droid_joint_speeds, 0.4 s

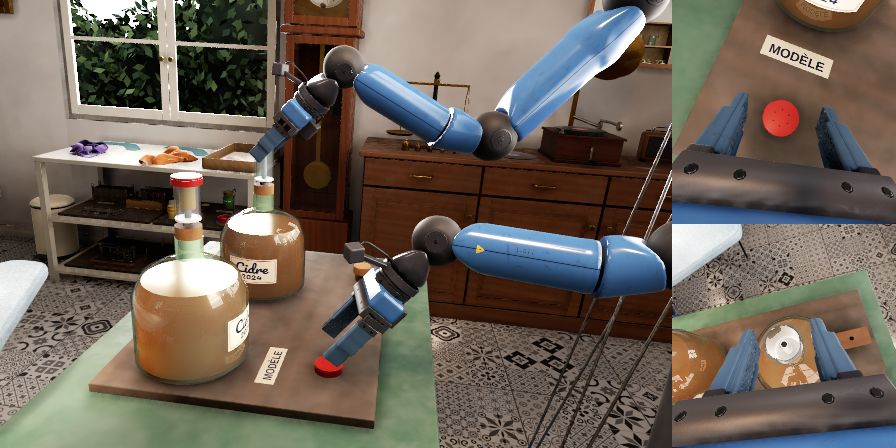R joints -13 36 82 -13 -77 -163, 756 -105 305, 67 -6 -74, -9 -100 0, 54. L joints -11 0 91 -16 -54 -154, 573 174 67, 64 11 -76, 17 -99 0, 71. Torso joints 785. Base. Camera 517 861 483, 9 -95 -31, -99 -11 5

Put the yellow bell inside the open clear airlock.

[0.03, -0.29, 0.63, 0.00, -0.36, -0.04, 0.48, 0.00, 0.00, 0.00, 0.00, 0.00, 0.00, 0.24, 0.000, 0.000, 0.000, 0.000]
